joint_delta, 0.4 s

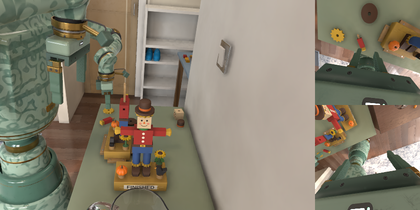R joints 125 57 -94 121 -107 126 -159, 361 -243 394, -9 0 -100, 0 -100 0, 110. L joints 64 51 -86 135 94 -109 -42, 312 181 116, 3 0 -100, 32 -95 1, 36. Torso joints 339. Base. Camera 604 -717 635, -7 88 -48, 99 12 8

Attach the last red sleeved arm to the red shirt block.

L402529492453373596698500 B500500500
